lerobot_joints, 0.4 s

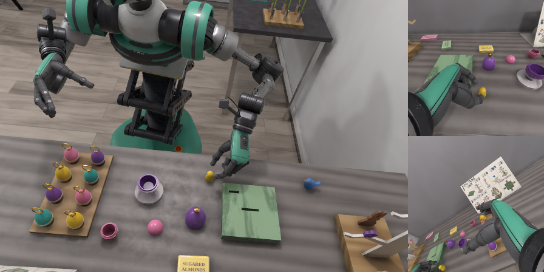R joints 52 23 -19 137 30 -79 97, 537 -32 249, 36 87 -33, 93 -37 2, 96, tips 15 -12 123, 21 106 124, 4 106 125, -13 107 122, -28 104 102. L joints -4 62 33 122 65 -62 56, 530 372 59, 26 -49 -83, -88 -47 0, 18, tips 15 -23 124, 16 -70 125, 6 -44 75, -10 -40 66, -21 -39 59. Torso joints 116. Camera 979 367 750, -63 -7 -77, -21 97 9
{"right_j1.pos": 52.2, "right_j2.pos": 23.3, "right_j3.pos": -19.0, "right_j4.pos": 137.1, "right_j5.pos": 29.6, "right_j6.pos": -79.0, "right_j7.pos": 97.1, "right_grip.pos": 100, "right_thumb_x.pos": 14.9, "right_thumb_y.pos": -12.0, "right_thumb_z.pos": 123.1, "right_index_x.pos": 21.1, "right_index_y.pos": 105.6, "right_index_z.pos": 124.2, "right_middle_x.pos": 3.9, "right_middle_y.pos": 106.3, "right_middle_z.pos": 125.3, "right_ring_x.pos": -12.6, "right_ring_y.pos": 106.7, "right_ring_z.pos": 121.6, "right_little_x.pos": -28.1, "right_little_y.pos": 104.3, "right_little_z.pos": 102.2, "left_j1.pos": -4.4, "left_j2.pos": 62.0, "left_j3.pos": 32.9, "left_j4.pos": 122.1, "left_j5.pos": 65.3, "left_j6.pos": -61.6, "left_j7.pos": 55.6, "left_grip.pos": 19, "left_thumb_x.pos": 15.1, "left_thumb_y.pos": -23.3, "left_thumb_z.pos": 124.5, "left_index_x.pos": 15.5, "left_index_y.pos": -69.8, "left_index_z.pos": 125.4, "left_middle_x.pos": 6.0, "left_middle_y.pos": -43.6, "left_middle_z.pos": 74.6, "left_ring_x.pos": -9.9, "left_ring_y.pos": -40.1, "left_ring_z.pos": 66.3, "left_little_x.pos": -21.3, "left_little_y.pos": -39.2, "left_little_z.pos": 59.1, "t1.pos": 115.6}

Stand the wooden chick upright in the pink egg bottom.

{"right_j1.pos": 52.1, "right_j2.pos": 23.4, "right_j3.pos": -19.0, "right_j4.pos": 137.2, "right_j5.pos": 29.6, "right_j6.pos": -78.9, "right_j7.pos": 97.1, "right_grip.pos": 100, "right_thumb_x.pos": 14.9, "right_thumb_y.pos": -12.0, "right_thumb_z.pos": 123.1, "right_index_x.pos": 21.1, "right_index_y.pos": 105.6, "right_index_z.pos": 124.2, "right_middle_x.pos": 3.9, "right_middle_y.pos": 106.3, "right_middle_z.pos": 125.3, "right_ring_x.pos": -12.6, "right_ring_y.pos": 106.7, "right_ring_z.pos": 121.6, "right_little_x.pos": -28.1, "right_little_y.pos": 104.3, "right_little_z.pos": 102.2, "left_j1.pos": -4.3, "left_j2.pos": 62.6, "left_j3.pos": 28.9, "left_j4.pos": 122.3, "left_j5.pos": 62.5, "left_j6.pos": -58.7, "left_j7.pos": 58.2, "left_grip.pos": 9, "left_thumb_x.pos": 15.2, "left_thumb_y.pos": -30.5, "left_thumb_z.pos": 124.5, "left_index_x.pos": 15.6, "left_index_y.pos": -62.0, "left_index_z.pos": 125.5, "left_middle_x.pos": 6.0, "left_middle_y.pos": -43.7, "left_middle_z.pos": 74.8, "left_ring_x.pos": -10.1, "left_ring_y.pos": -40.5, "left_ring_z.pos": 66.1, "left_little_x.pos": -21.1, "left_little_y.pos": -39.2, "left_little_z.pos": 59.0, "t1.pos": 115.7}
